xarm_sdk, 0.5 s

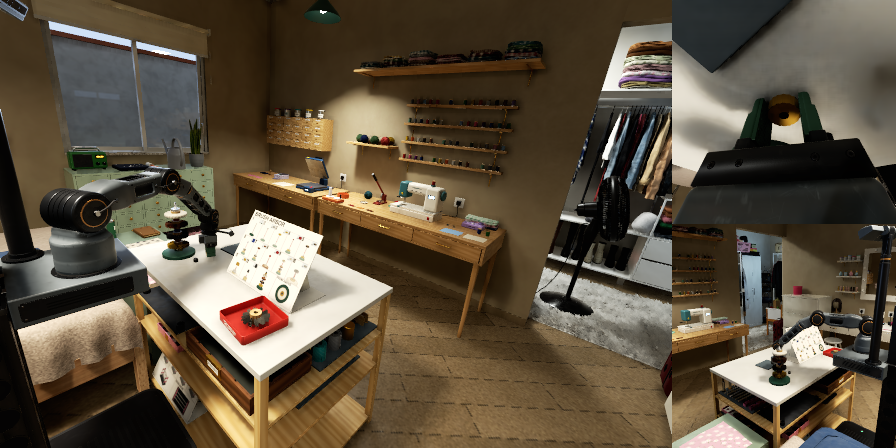R 562 295 795, 1 0 -100, -31 -95 0, 35. Base. Camera -70 -1037 1428, 72 62 -31, 67 -74 8
arm.set_servo_cartesian([562.2, 294.7, 794.7, -180.0, -0.3, -17.9])
arm.set_gripper_position(319)
base.move(0.0, 0.0, 0.0)

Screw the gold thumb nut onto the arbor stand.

arm.set_servo_cartesian([553.7, 293.4, 864.9, -179.9, -0.4, -12.6])
arm.set_gripper_position(0)
